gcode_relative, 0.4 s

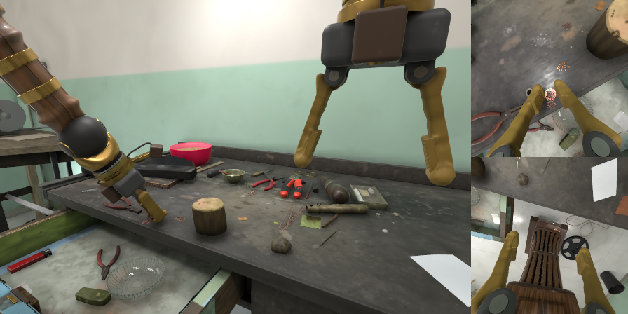R 427 50 199, 0 0 -100, 0 -100 0, 100. L 502 438 19, 51 -16 -85, -30 -95 0, 18. Camera 168 46 260, 84 48 -24, 49 -87 -1

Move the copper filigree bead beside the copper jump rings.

T2 G91 G1 X-4.1 Y2.4 Z1.0 A0.0 B0.0 C0.0 S14.2
